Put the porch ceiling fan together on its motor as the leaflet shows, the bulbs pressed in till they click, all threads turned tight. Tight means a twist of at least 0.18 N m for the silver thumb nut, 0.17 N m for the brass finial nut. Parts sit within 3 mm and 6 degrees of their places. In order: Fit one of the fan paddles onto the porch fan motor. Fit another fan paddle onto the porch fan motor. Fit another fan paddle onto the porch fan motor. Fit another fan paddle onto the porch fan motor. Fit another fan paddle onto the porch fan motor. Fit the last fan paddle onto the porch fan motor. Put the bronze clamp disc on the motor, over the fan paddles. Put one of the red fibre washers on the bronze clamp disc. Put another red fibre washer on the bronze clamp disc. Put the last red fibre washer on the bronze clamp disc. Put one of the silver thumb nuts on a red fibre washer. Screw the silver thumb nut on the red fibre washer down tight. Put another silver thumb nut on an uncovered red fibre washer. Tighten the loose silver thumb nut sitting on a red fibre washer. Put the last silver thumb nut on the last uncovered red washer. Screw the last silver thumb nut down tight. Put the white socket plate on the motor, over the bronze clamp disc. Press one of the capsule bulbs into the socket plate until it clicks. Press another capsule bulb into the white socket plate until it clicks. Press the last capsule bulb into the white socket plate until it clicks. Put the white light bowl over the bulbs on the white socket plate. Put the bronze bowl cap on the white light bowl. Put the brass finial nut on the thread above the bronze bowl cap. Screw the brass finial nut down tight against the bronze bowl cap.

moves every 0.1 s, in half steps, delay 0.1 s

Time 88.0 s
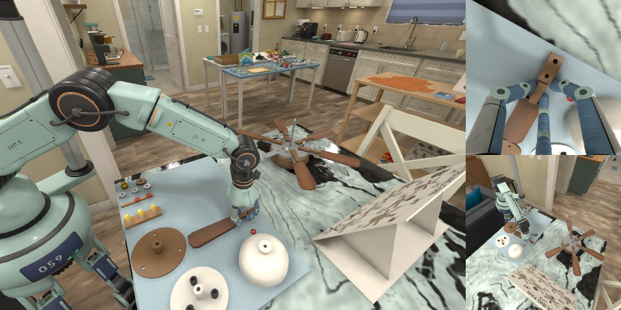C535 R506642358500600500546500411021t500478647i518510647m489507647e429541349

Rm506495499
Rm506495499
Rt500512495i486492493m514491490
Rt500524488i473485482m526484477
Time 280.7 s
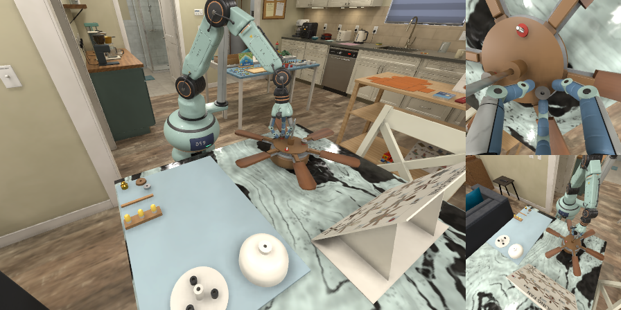C535 R556623459509598484428517568034t500475647i522512646m478512646e489505494

hold
hold
hold
Rt500505500i496498500m504498500
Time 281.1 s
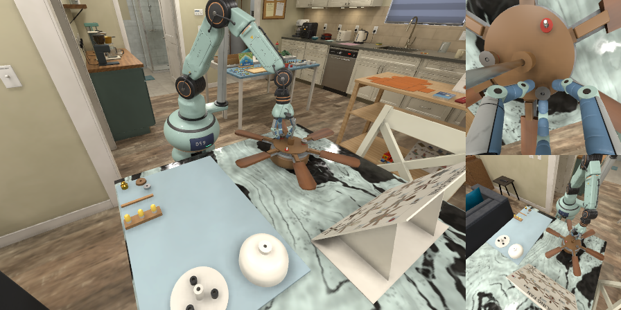C535 R556623459508599487412513546034t500475647i522512646m478512646e490506493

R500500500500504498500
R500500500501514498500t500505500i496498500m504498500
R500500500503528497500t500505500i496498500m504498500
R500500500504554493500t500501500i496498500m504498500
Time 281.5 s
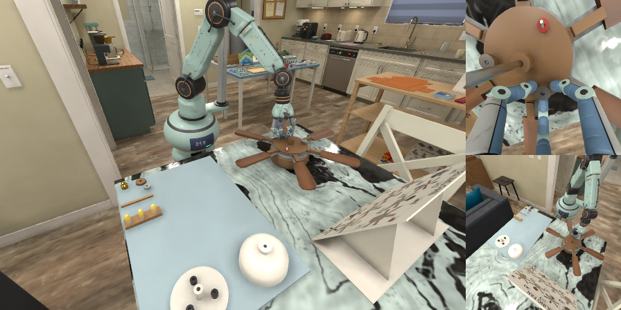C535 R556623459508599487416514553025t500480647i518510646m482510647e489506493

R500500500506578490500t500501500i498499500m501500500
R500500500509594487500t500504498i496498498m504497498
R500500500509604485500t500508497i492496496m508494496
R500500500509608485500t500510495i490495494m510492494
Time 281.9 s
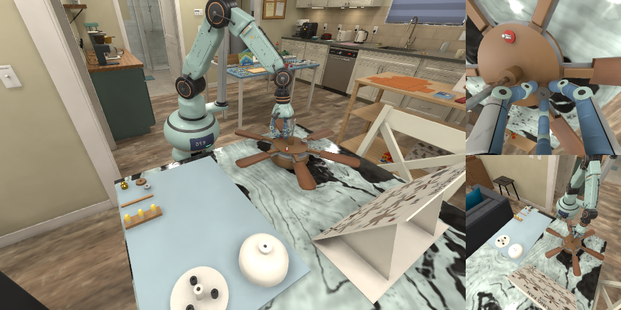C535 R556623459508599487463515592022t500481647i516509646m484511647e490506493

R500500500509606485500t500509496i490495495
R500500500511606485500
R500498500511608485500
R500498500509608485500m510492494
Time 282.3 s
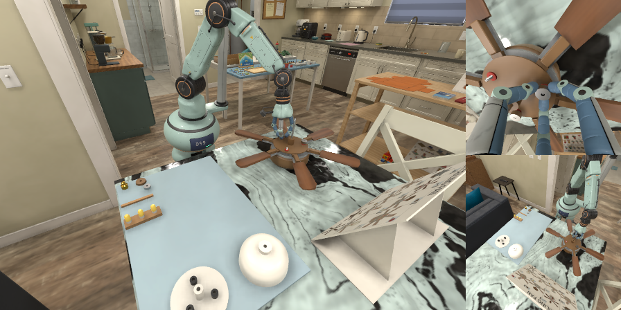C535 R556623459508599487543509590020t500482646i516509646m484510647e490506493

R500498500509608485500
R500498500509608485500
R500500500510608483500
R500500500510606483500
